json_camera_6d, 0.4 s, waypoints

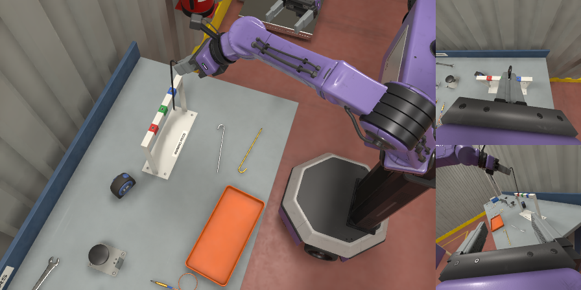R 194 -365 1110, -65 71 -27, -72 -47 51, 94. L -88 -190 917, -73 15 67, 40 -70 59, 4. Camera 1101, -1 -45 -89
{"right": {"position": [0.194, -0.365, 1.110], "rotation": [-0.235, -0.531, -0.814, -0.720, -0.468, 0.513], "gripper": 0.094}, "left": {"position": [-0.088, -0.190, 0.917], "rotation": [-0.556, -0.695, -0.456, 0.398, -0.704, 0.587], "gripper": 0.004}}

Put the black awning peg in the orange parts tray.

{"right": {"position": [0.194, -0.365, 1.110], "rotation": [-0.234, -0.530, -0.815, -0.720, -0.469, 0.512], "gripper": 0.094}, "left": {"position": [-0.047, -0.096, 0.926], "rotation": [-0.448, -0.894, 0.005, 0.522, -0.257, 0.813], "gripper": 0.000}}
